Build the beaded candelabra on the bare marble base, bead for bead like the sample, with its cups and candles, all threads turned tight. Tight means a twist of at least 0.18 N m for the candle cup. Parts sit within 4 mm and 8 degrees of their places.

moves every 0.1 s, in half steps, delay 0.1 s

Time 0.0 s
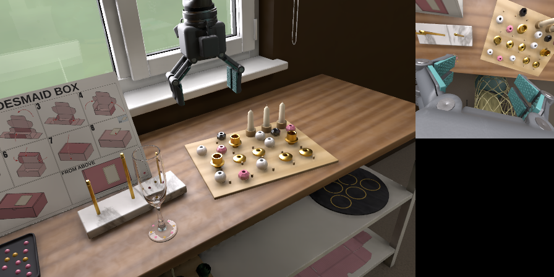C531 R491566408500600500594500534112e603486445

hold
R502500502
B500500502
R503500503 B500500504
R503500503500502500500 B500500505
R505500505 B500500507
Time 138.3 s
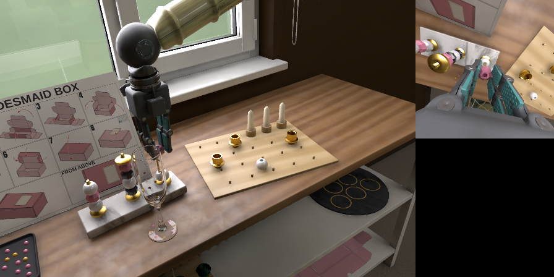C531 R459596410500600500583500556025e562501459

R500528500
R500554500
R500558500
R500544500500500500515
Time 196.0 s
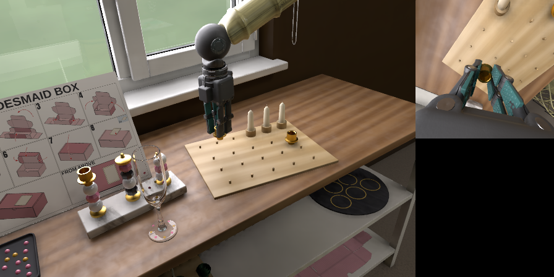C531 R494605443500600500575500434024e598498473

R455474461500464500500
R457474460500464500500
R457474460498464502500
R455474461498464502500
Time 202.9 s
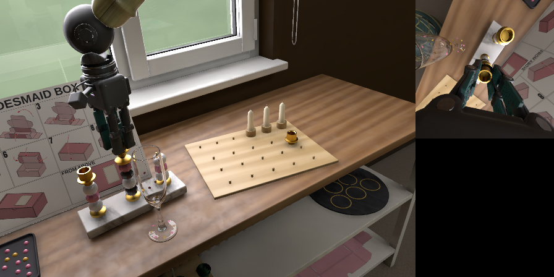C531 R442585398500600499424501565024e539458411

hold
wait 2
R500500500500500500500
hold
hold
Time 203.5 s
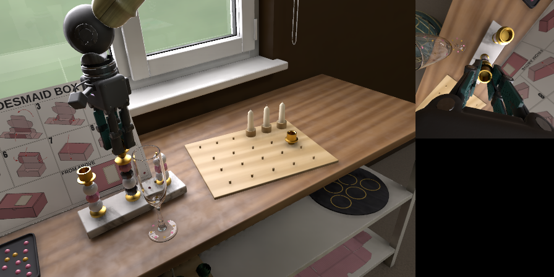C531 R442585398500600499425500566024e539458410

hold
hold
R500500500500498500513
hold
hold
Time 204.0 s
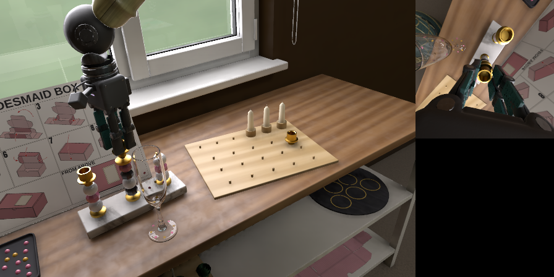C531 R442585398500600500425500566036e539458410

hold
R500498498500478500500
R500498498502436500500
R500500500502406500500
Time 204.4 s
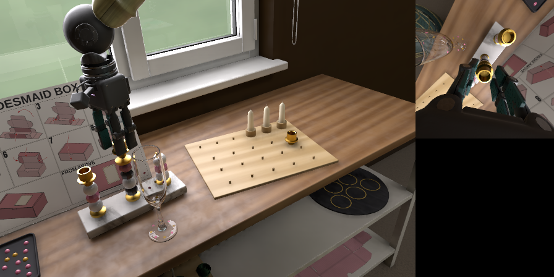C531 R442585398500600500412500548037e540460414

R500502500500396500500
R500502500498396500500
R500500500500396500500e510538547
R500500500500396500500
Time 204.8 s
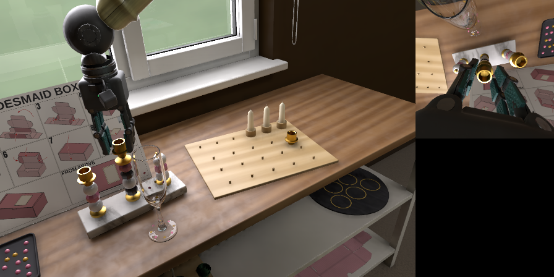C531 R442585398500600500402500481037e542466424

R500500498500396500500
R500500500500394500500
R502502500500396500500
R502502498500396500500e506534529
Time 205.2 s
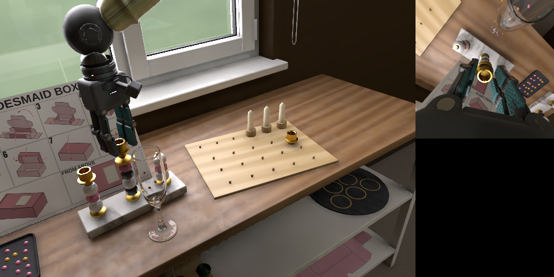C531 R442585398500600500454500411037e545477435

R500500498500396500500
R500500498500396498500
R500500500500394498500
R500500500500396500500
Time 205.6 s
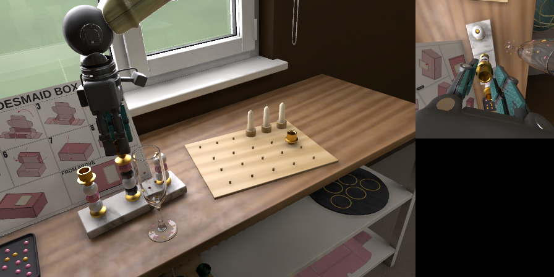C531 R442585398500600500532500405037e546485440

R500500500498396500500
R500500498500396500500
R500502498500396500500
R500500498500394500500
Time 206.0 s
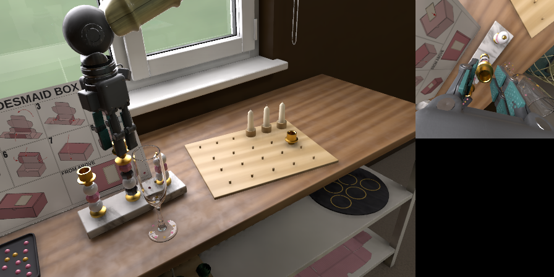C531 R442585398500600500585500447037e546491444

R502500500500394500500
R502500500500396500500
R500502500500396500500
R500500498500396500500
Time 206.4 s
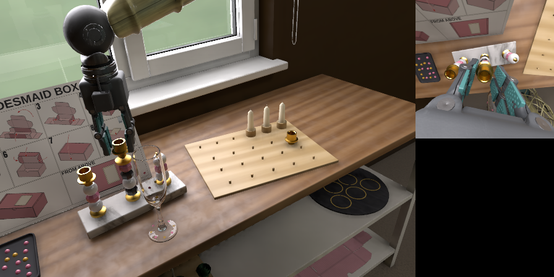C531 R442585398500600500597500524037e547498447

R500500498500394500500
R500500500500394498500
R500500500500396500500
R500500498500396500500
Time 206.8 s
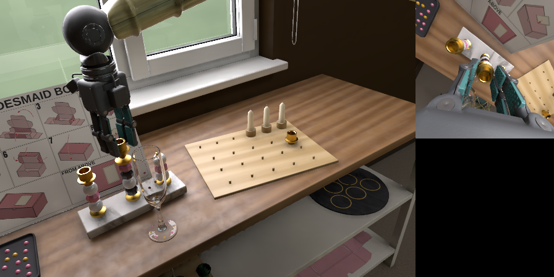C531 R442585398500600500551500586037e547503449

R500500500500398500500
R500500500500416500500
R500500500500454500500
hold
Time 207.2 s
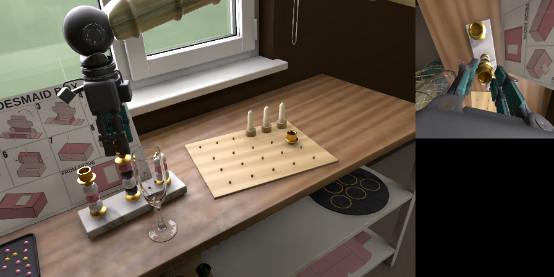C531 R442585398500600500486500599037e548507451

R500500498
R500500498500502500474
hold
hold
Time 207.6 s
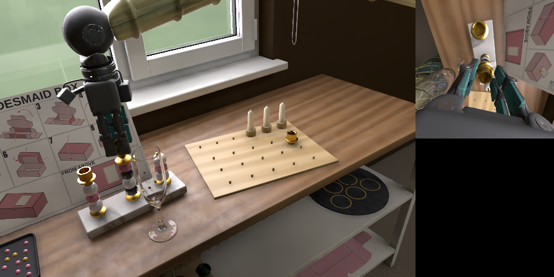C531 R442585398500600500484500599025e548508451

hold
R502500498500516500500
R502500498500554500500
R502500498500586500500
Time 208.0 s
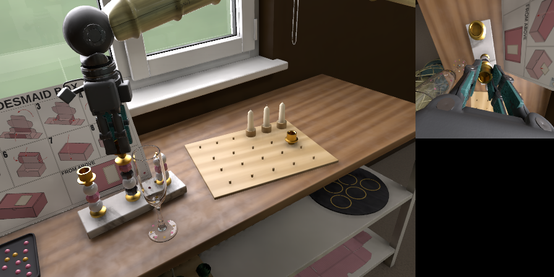C531 R442585398500600500503500600024e548507450

R502500498500600500500
R502500498500606500500
R500500498500606500500
R500500498500606500500
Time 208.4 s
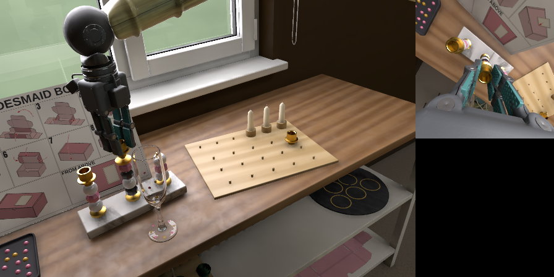C531 R442585398500600500565500576024e548503449

R500500498500606500500
R502500498500608500500
R502500498500606500500
R500500498500606498500
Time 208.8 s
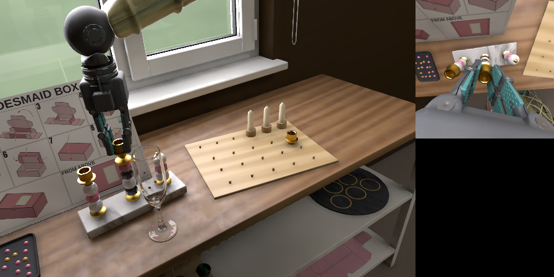C531 R442585398500600500600500497024e547497447

R500500498500606500500e494464481
R500498498500606500500
R500498498500604500500
R500498498500604500500
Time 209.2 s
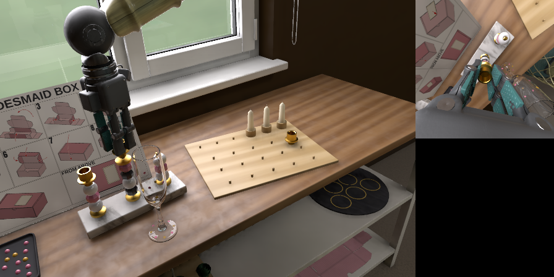C531 R442585398500600500574500433024e547491444

R500498498500606500500
R500498498500606500500
R498498498500606500500
R498498498500604500500
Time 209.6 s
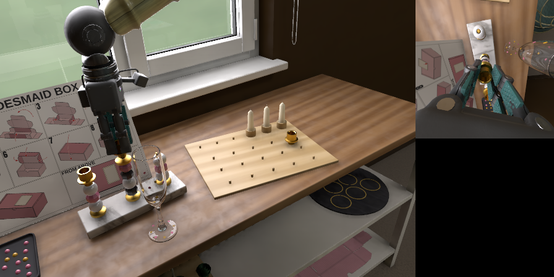C531 R442585398500600500494500400024e545482439

R498498498500606500500e491460467
R498498500500606500500
R498498500500604500500
R498498500500604500500
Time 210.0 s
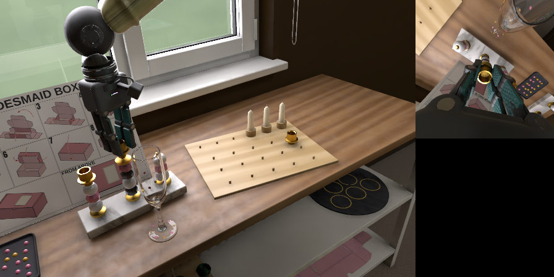C531 R442585398500600500424500434024e544474432

R498498500500604500500e490458455
R498498500500606500500
R498496500500606500500
R498496500500604500500
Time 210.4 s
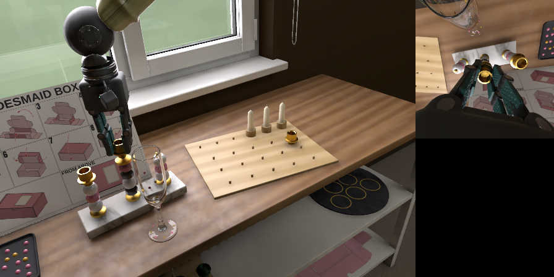C531 R442585398500600500400500509024e541466422

R498496500502604500500
R498496502502592500500
R498496502502552500500
hold
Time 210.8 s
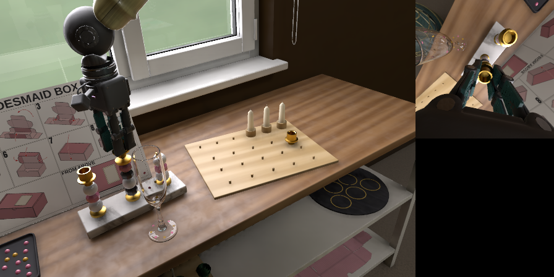C531 R442585398500600500423500563024e539460414

hold
R500496502502498502512
Re500494492
hold
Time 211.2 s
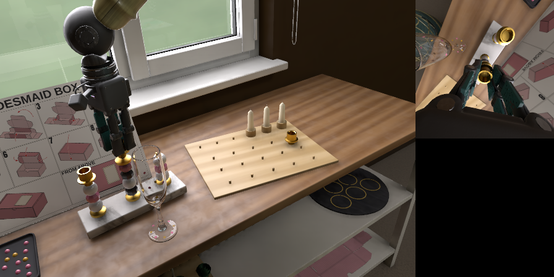C531 R442585398500600500425500566031e539460413

hold
hold
R500500498500468498500
R502500498500426498500
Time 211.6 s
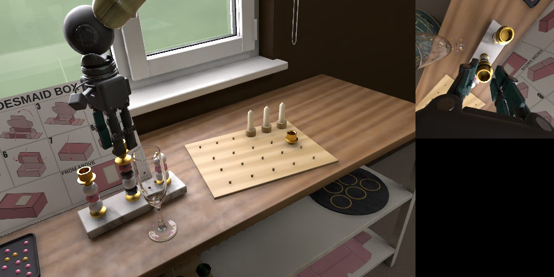C531 R442585398500600501422500563036e539459412

R500502500498402500500
R500502500498394500500e511536553
R500500498500394500500
R499500496500396500500
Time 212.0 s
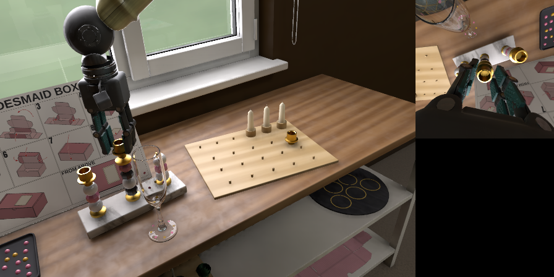C531 R442585398500600500400500494036e542466422

R502502498500398500500
R500500502500394500500
R500500500500394500500
R500500498500396500500
